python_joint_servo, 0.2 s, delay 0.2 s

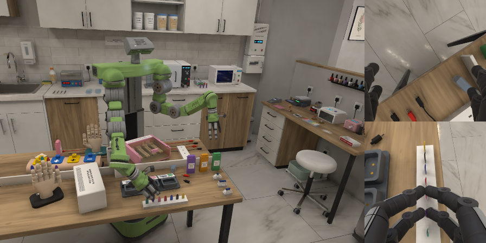R joints 29 48 30 17 78 -116 44, 685 -352 71, 29 56 -78, 86 -50 -4, 0, tips 19 -6 146, 18 7 146, -18 8 147, -18 -8 147. L joints 12 -12 91 49 123 146 -132, 542 283 141, 27 2 -96, 45 -89 10, 126, tips 18 74 147, 18 -74 147, -18 -74 147, -18 74 147. Torso joints 623. Base. Camera 1427 -959 836, -64 66 -38, 70 71 5
right.servo_j([0.507, 0.845, 0.521, 0.293, 1.360, -2.031, 0.769])
right.gripper.move(0.000)
right.move_thumb(0.019, -0.006, 0.146)
right.move_index(0.018, 0.007, 0.146)
right.move_middle(-0.018, 0.008, 0.147)
right.move_ring(-0.018, -0.008, 0.147)
left.servo_j([0.203, -0.218, 1.595, 0.848, 2.152, 2.552, -2.304])
left.gripper.move(0.126)
left.move_thumb(0.018, 0.074, 0.147)
left.move_index(0.018, -0.074, 0.147)
left.move_middle(-0.018, -0.074, 0.147)
left.move_ring(-0.018, 0.074, 0.147)
torso.move(0.623)
base.move(0.000, 0.000, 0.000)

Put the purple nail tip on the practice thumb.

right.servo_j([0.589, 0.679, 0.892, 0.285, 1.346, -2.106, 1.113])
right.move_thumb(0.019, -0.005, 0.145)
right.move_index(0.018, 0.003, 0.144)
right.move_middle(-0.018, 0.002, 0.144)
right.move_ring(-0.018, -0.002, 0.144)
left.servo_j([0.202, -0.219, 1.597, 0.847, 2.151, 2.552, -2.302])
